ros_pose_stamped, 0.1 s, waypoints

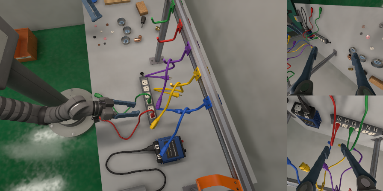R 676 -259 190, 88 7 -48, -28 87 -40, 40. L 489 265 232, 44 -55 -71, 1 79 -61, 124. Camera 685 -451 910, 5 34 -94, 100 -6 3
right_pose: {position: {x: 0.6758, y: -0.2588, z: 0.1900}, orientation: {x: -0.232, y: 0.827, z: -0.101, w: 0.502}}
right_gripper: {position: 0.0404}
left_pose: {position: {x: 0.4888, y: 0.2648, z: 0.2325}, orientation: {x: -0.070, y: 0.921, z: -0.317, w: 0.215}}
left_gripper: {position: 0.1240}

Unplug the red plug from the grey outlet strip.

right_pose: {position: {x: 0.6644, y: -0.2832, z: 0.1600}, orientation: {x: -0.106, y: 0.876, z: -0.004, w: 0.471}}
left_pose: {position: {x: 0.4888, y: 0.2650, z: 0.2326}, orientation: {x: -0.068, y: 0.923, z: -0.315, w: 0.213}}
